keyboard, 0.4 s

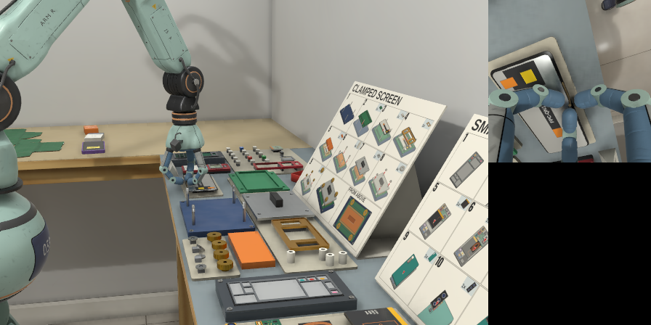R -144 393 1406, 0 100 0, -78 0 62, 14, tips 0 -15 133, 13 7 132, -13 7 132. Base. Camera 410, 0 24 97, 100 1 0

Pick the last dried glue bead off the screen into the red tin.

> x10 thumb 0 6 0 index -4 -2 0 middle 5 -2 0
